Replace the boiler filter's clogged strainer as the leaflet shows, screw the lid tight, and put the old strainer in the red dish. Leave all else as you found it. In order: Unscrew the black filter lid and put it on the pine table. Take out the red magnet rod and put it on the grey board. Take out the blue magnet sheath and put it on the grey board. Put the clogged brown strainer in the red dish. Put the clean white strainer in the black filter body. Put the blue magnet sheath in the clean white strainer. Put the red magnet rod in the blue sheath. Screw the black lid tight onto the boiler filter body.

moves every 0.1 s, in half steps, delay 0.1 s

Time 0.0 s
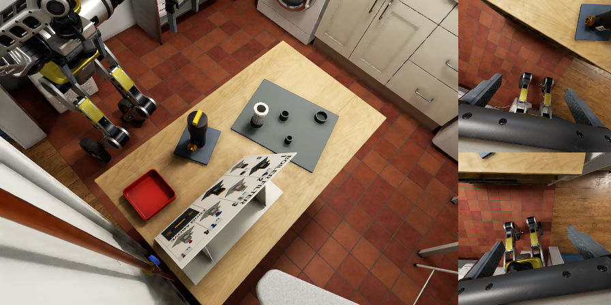C563 R414666394500600500449500414110e354645373 L479663446500600500450500413110e447642501

hold
R500494500 L500494500
R500480500e500482500 L500480500e500482500
R500464500e500464500 L500466500e501464502
R501454502e501454502 L500454500e499456498
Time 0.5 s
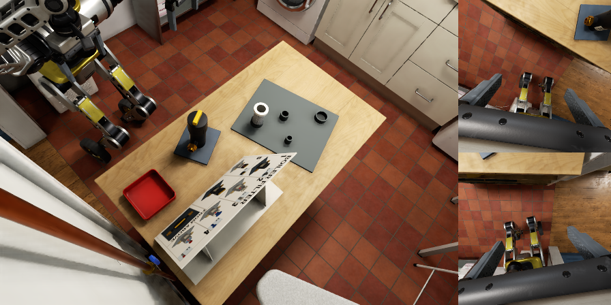C563 R414663394500600500449500414110e354644373 L479659445500600500450500413110e447640500

R500450500e502456503 L500448500e492456491
R500452500e501456502 L500452500e493456493
R500460500e499460498 L500460500e504460502
R500476500e496466493 L500476500e510464513
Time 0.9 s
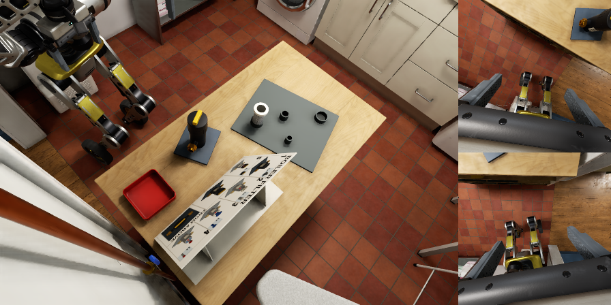C563 R414653394500600500449500414110e354634374 L479649446500600500450500413110e446631499

hold
hold
hold
L500498500
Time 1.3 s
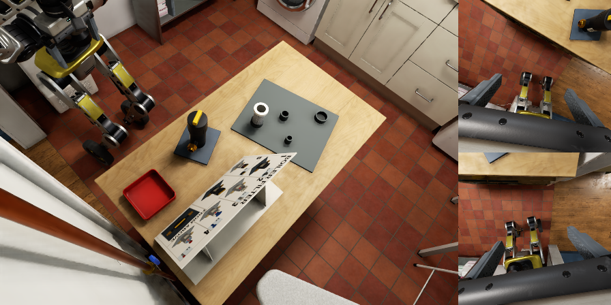C563 R414651394500600500449500414110e354630373 L479647445500600500450500413110e447626501

hold
B502500498
B511500490
B524500477
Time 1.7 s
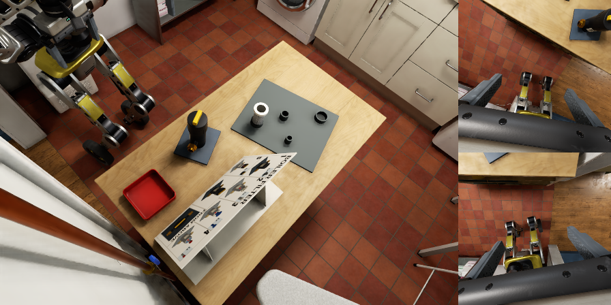C563 R414651393500600500449500414110e354630373 L479647445500600499449500414110e447626500

R502502496 L504502495 B538499464
B549498453
B557497445
R500500497 B561497441
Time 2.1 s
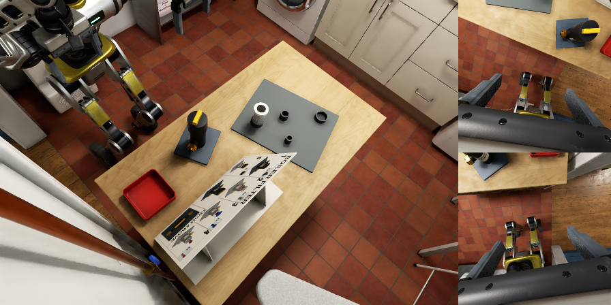C563 R418651378500600500439500420110e355630366 L489647422500600499440500420110e461626484

B561497442
L499500499 B557497445
B550497451
B540498461
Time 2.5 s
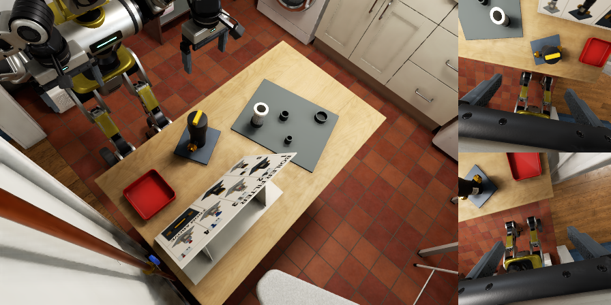C563 R421651355500600500427500432110e357630355 L498647386500600500427500431110e481626452

B528499473
L501498506 B514500487
R499498504
hold
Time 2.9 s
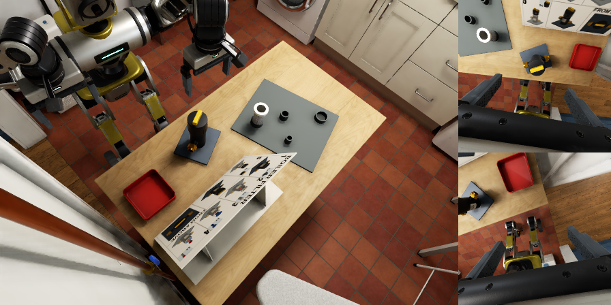C563 R421651346500600500422500437110e357630348 L500647371500600500423500437110e489626434

hold
hold
hold
hold
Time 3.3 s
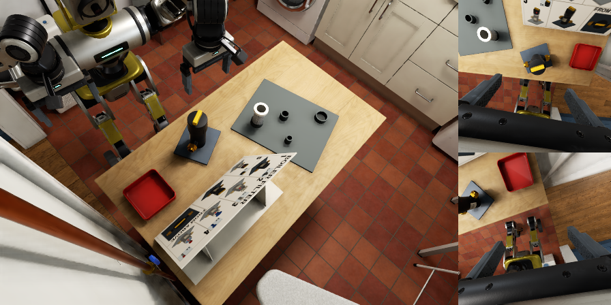C563 R421651347500600500422500437110e357630349 L500647372500600500423500436110e489626435

hold
E507512
E523535
E539561
E546572
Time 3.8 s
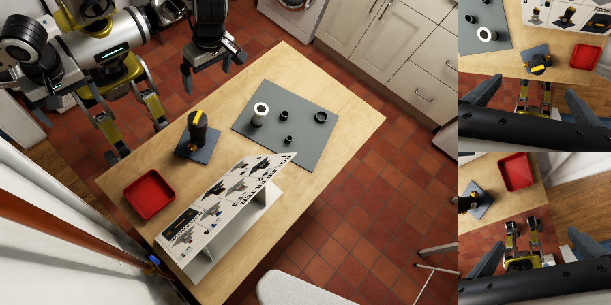C563 R421651347500600500422500437110e357630348 L500647372500600500423500436110e489626435

E538560
hold
hold
hold
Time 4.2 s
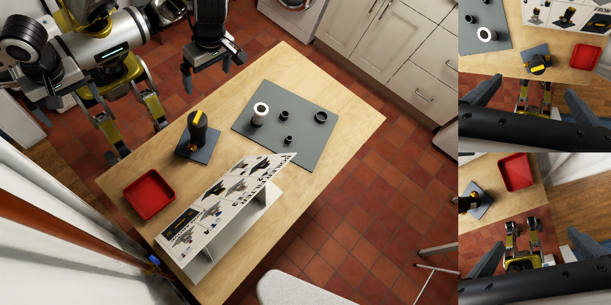C563 R421651347500600500422500437110e357630348 L500647372500600500423500436110e489626435

hold
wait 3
R511506504500504500500 L508506503
R526512509500512500497 L519514510500498500500
R548522519500522500500 L538528520500496500500
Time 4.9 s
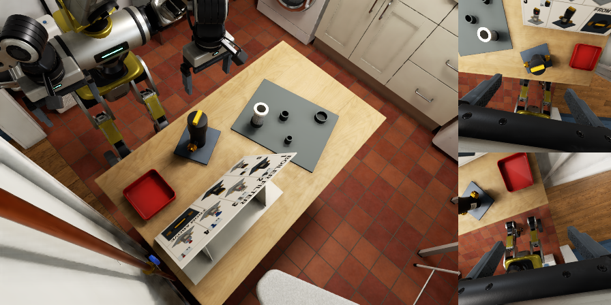C563 R422651347500600500422500438110e358630348 L500647373500600500423500437110e490626436

R566530525500530500500 L552540527500494500500
R577536529500534500500e556482513 L564552535500492500500
R583538529500536500495e562482518 L572558538500492500500
R584538531500538500500e567486519 L573558540500492500500
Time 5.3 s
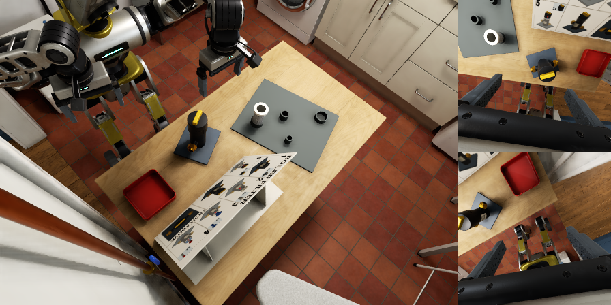C563 R435657352500600500411500455107e367627350 L511656378500600500426500433110e499628444

R585540532500538500500 L573558540500492500500
R584540531500536497500 L575558539500492500500
R584538531500536497496 L575558539500492500500e534524537
R583538532499538498500 L573558540500492500500e530524535
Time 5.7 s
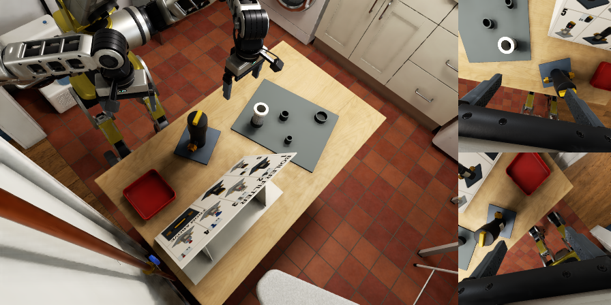C563 R453666359500600500402500481102e382625354 L527668387500600500430500429110e509633454

R583538532500538500497 L572556538500494500500e529526531
R584538531500536500500 L563554533500494500500e528532523
R584540531499536498500 L548548525502494499500e527536519
R583540532500536497500 L529538515
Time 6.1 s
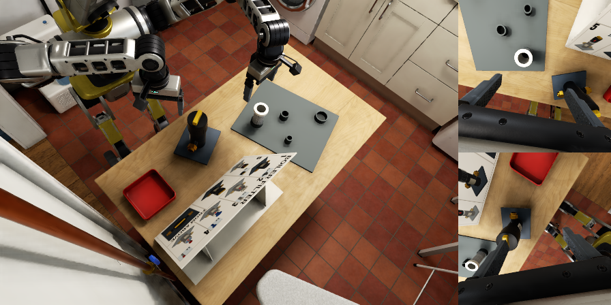C563 R471674365499600500400499509095e399627361 L542681395500600500433499425110e515639461

R581538531500536497496 L511528507
R575538526500534500500 L500516500
R562538523500528500500
R539534514499516498500
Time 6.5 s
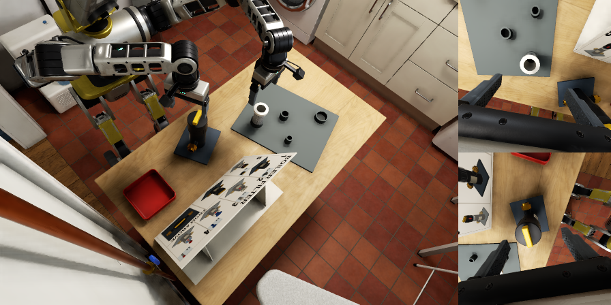C563 R488682372500600500407500535091e416634369 L545687397500600500434500424110e518643463

R515528505499506498500 L500498500
R503516500
hold
hold
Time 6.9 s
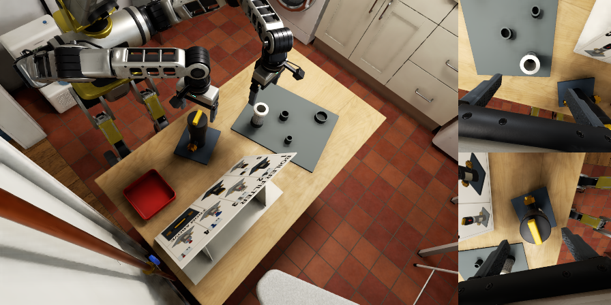C563 R493688374500600500410500543091e421638372 L545687397500600500435500424110e518643463

hold
hold
R500508500e498496501
R499520498e496496498
R497534500
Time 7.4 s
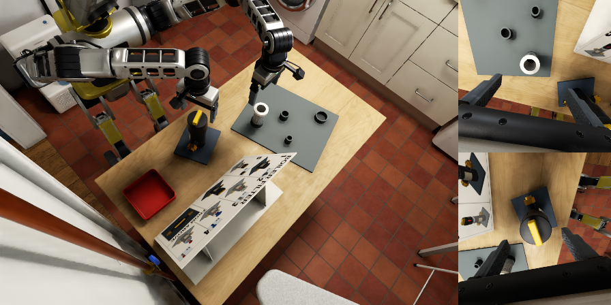C563 R493689374500600499409500543091e421637372 L545687397500600500435500424110e518643463

R500544500
R500548500
R500546500
R500534500
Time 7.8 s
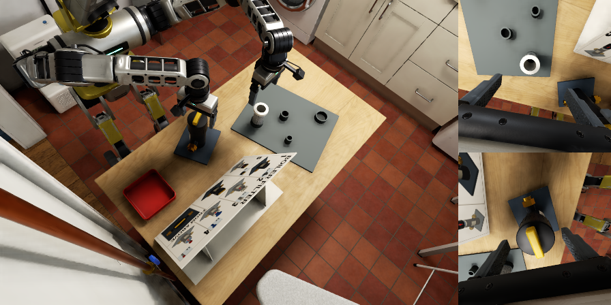C563 R493699374500600500409500542091e421639370 L545687397500600500435500424110e518643463

R500522500
R500510500
hold
hold
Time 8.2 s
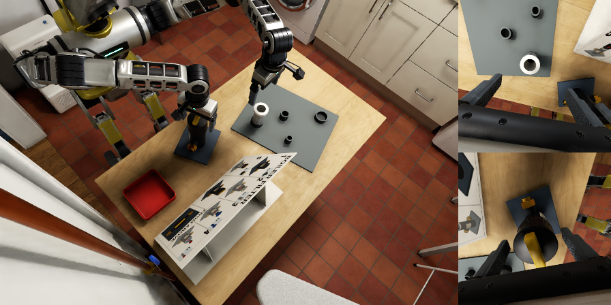C563 R493703374500600500409500542091e421640368 L545687397500600500435500424110e518643463

R500500500502500499460
R500500500502500499460
R500500500500500500468
hold
hold
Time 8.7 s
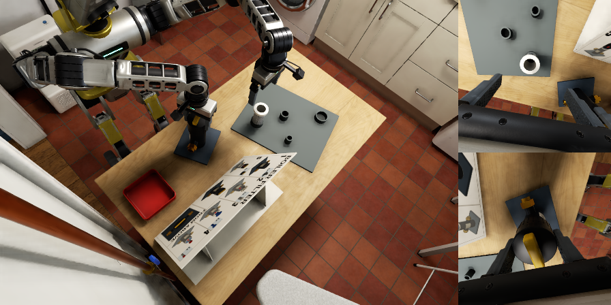C563 R492703374500600500409500542065e421640368 L545687397500600500435500424110e518643463

hold
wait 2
R503498500500478500500
R503498500500454500500
R503498500500428500500
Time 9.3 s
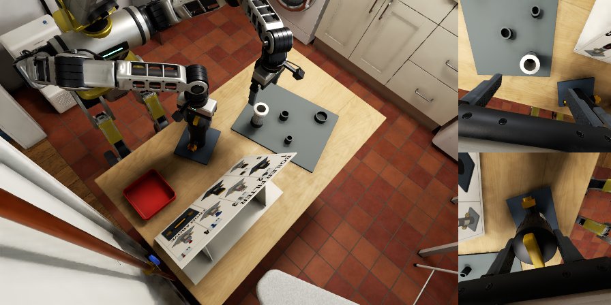C563 R492703374500600500406500533065e421640368 L545687397500600500435500424110e518643463

R502498499500410500500e502512490
R502498499500402500500
R502498499500402500500
R502498499500404500500
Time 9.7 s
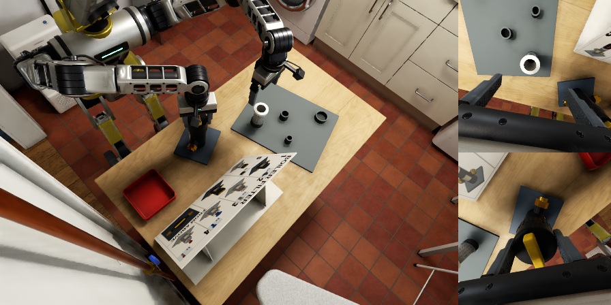C563 R493703374500600500405500469065e421643365 L545687397500600500435500424110e518643463

R502498499500404500500e501510492
R502498499500404500500
R502498499500404500500
R502498499500404500500
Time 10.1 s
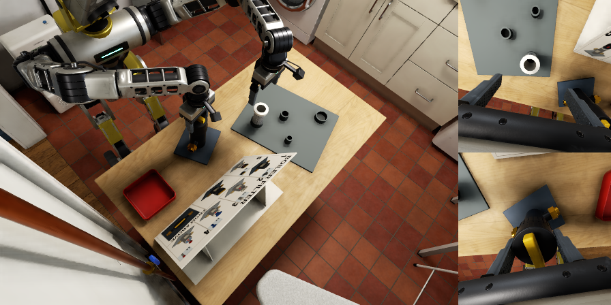C563 R493703374500600500441500419065e422646363 L545687397500600500435500424110e518643463

R502498499499410498514
R500498497499442498512
hold
hold
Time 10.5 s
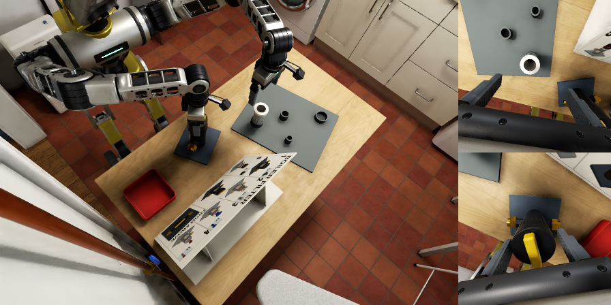C563 R493702374500600500498500400077e422649360 L545687397500600500435500424110e518643463

R500500503500508500500
R500500503501546502500e499490508
R500500500501584502500
R502500499500604500500
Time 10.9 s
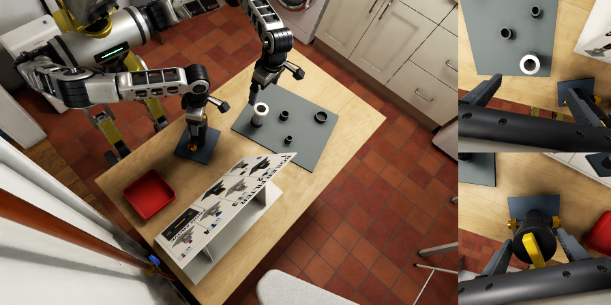C563 R493702374500600500476500403077e422648361 L545687397500600500435500424110e518643463

R500502500500608500500
R498500501500608500500e497480515
R500500500500608500500
R500500500500608500500
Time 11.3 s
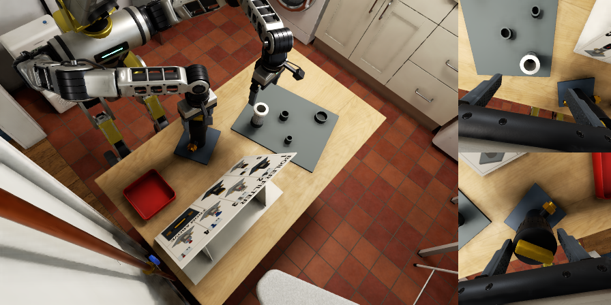C563 R493702374500600500414500450077e421645364 L545687397500600500435500424110e518643463

R500500500500608500500
R500500500500608500500e498480520
R500500500500608500500
R500498500500608500500e499494508
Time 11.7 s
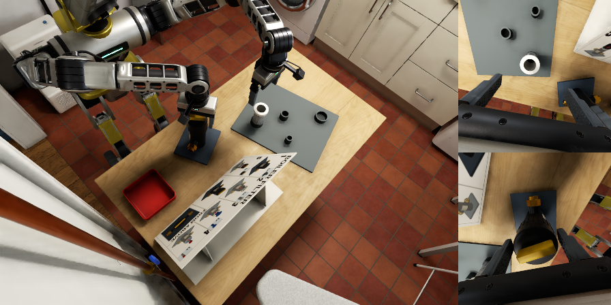C563 R493703374500600500404500527077e421641367 L545687397500600500435500424110e518643463

R500500500500608500500
R500500500500608500500e499500498
R500500500500608500500e499502496
R500500500500608500500
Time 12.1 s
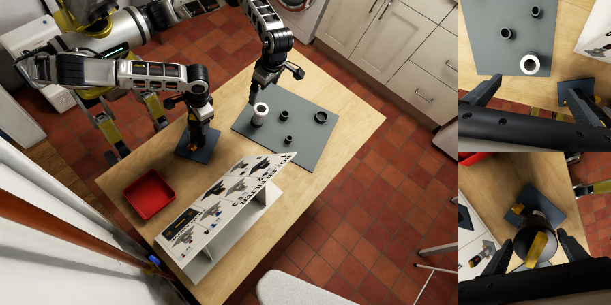C563 R493702374500600500453500588077e421640369 L545687397500600500435500424110e518643462

R500500500500608500500e500502497
R500498500500608500500
R499502498500608500500e500500497
R500500500500608500500e500500500
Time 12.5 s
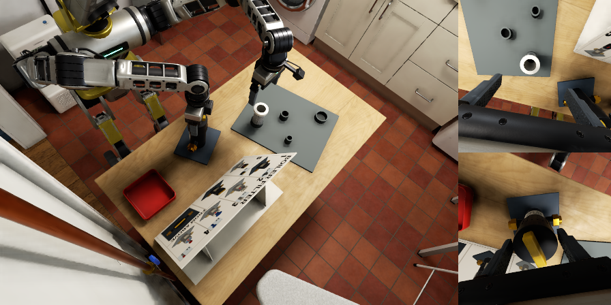C563 R493702374500600500531500595077e421640368 L545687397500600500435500424110e518643463

R500500500500608500500e502502499
R500500500500608500500
R500500500500602500500e500500500
R500500500500564500500
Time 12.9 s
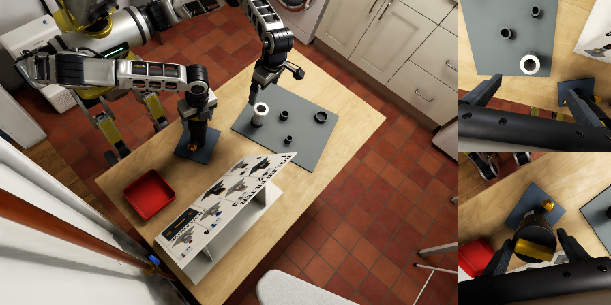C563 R493703374500600500589500545077e421640369 L545687397500600500435500424110e518643463

R500500500500524500500
hold
R500500500500500500460
R500500500500498500460
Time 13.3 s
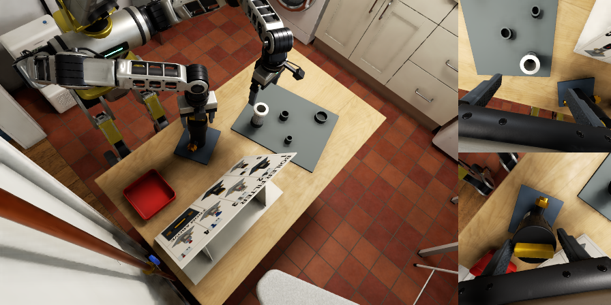C563 R493702374500600500596500526074e421640368 L545687397500600500435500424110e518643463

R502500499500498500460
R502500499500500500490
R502500499500492500490
R502500499500456500490
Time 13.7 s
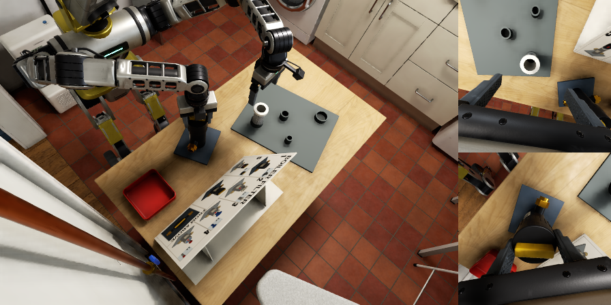C563 R493702374500600500596500527064e421640368 L545687397500600500435500424110e518643463

R502500499500416500500
R500500500500396500500
R500500500500392500500
R500500500500392500500
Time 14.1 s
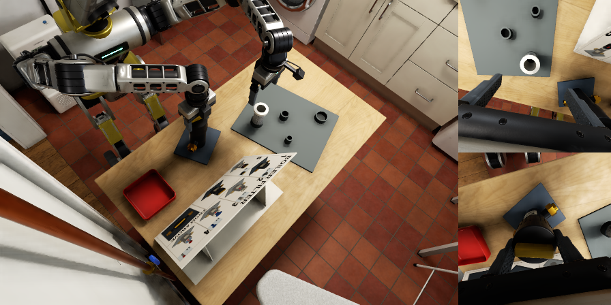C563 R493702374500600500563500578064e421643366 L545687397500600500435500424110e518643463

R502500499500392500500
R502500499500392500500
R500500497500392500500
R500500497500392500500e501510492
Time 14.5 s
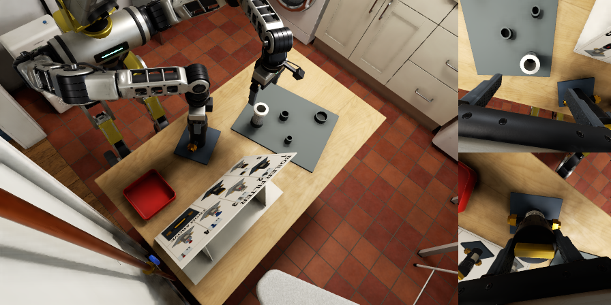C563 R493702374500600500488500599064e422647362 L545687397500600500435500424110e518643463

R500500497500392500500
R500500497500392500500
R500500497500392500500
R500500497500392500500
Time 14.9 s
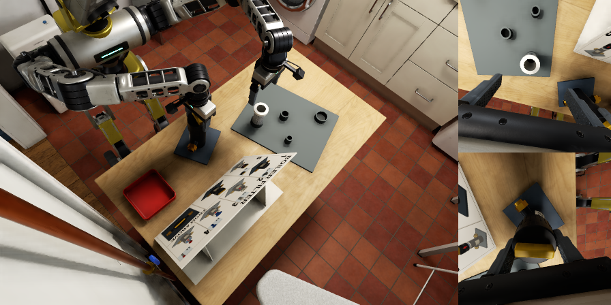C563 R493702374500600500420500560064e422649360 L545687397500600500435500424110e518643463

R502500496500392500500
R502500496500392500500
R502500496500392500500
R502500496500392500500e500506497
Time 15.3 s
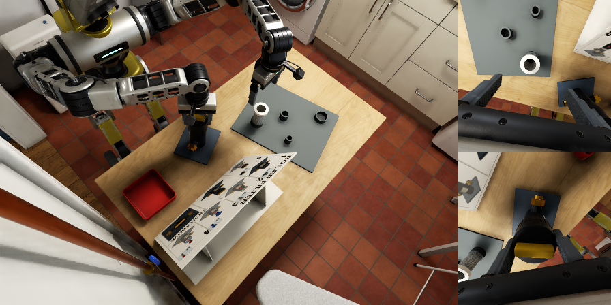C563 R493702374500600500400500494064e423653359 L545687397500600500435500424110e518643463

R502500496500392500500
R502500496500392500500
R503500497500392500500
R503500497500392500500
